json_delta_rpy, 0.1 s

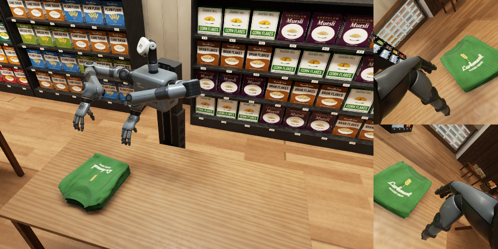R 499 -197 307, 0 0 -100, 98 17 0, 96, tips 17 -13 122, 29 105 124, 6 107 125, -18 107 121. L 440 119 306, 0 0 -100, -98 -17 0, 96, tips 17 13 122, 29 -105 124, 6 -107 125, -18 -107 121. Base. Camera 1215 1039 1253, -67 -44 -60, -55 83 0

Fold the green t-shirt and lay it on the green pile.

{"done": true}
